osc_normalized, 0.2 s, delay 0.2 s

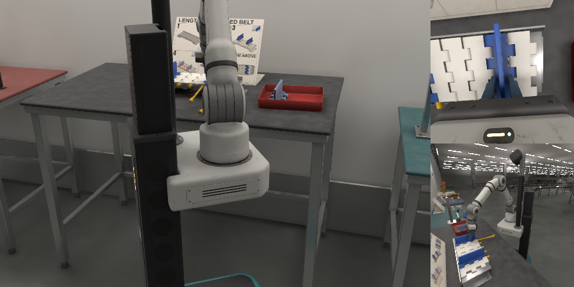R 190 595 79, 13 20 -97, 83 -56 0, 26. Base. Camera -296 -1187 585, 24 88 -40, 96 -27 -2

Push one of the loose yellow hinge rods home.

[-0.176, -0.231, 0.004, -0.036, 0.021, 0.000, 0.53, 0.000, 0.000, 0.000]
